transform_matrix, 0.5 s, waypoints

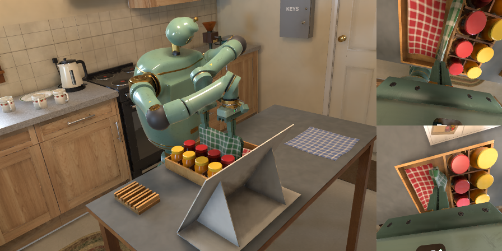R 494 -166 157, 0 0 -100, -11 -99 -1, 2. L 350 -149 157, 1 0 -100, -11 -99 0, 2. Base. Camera 1137 -1128 716, -61 68 -40, 76 64 -9
right matrix: 0.993 -0.114 0.002 0.494 -0.114 -0.993 0.005 -0.166 0.002 -0.005 -1.000 0.157; gripper: 0.002
left matrix: 0.994 -0.111 0.010 0.350 -0.111 -0.994 0.003 -0.149 0.010 -0.004 -1.000 0.157; gripper: 0.002
base: 0.000 0.000 0.000

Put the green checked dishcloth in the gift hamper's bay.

right matrix: 0.993 -0.118 -0.001 0.502 -0.118 -0.993 0.009 -0.098 -0.002 -0.008 -1.000 0.087; gripper: 0.003
left matrix: 0.994 -0.112 0.010 0.360 -0.112 -0.994 0.002 -0.081 0.010 -0.003 -1.000 0.085; gripper: 0.003
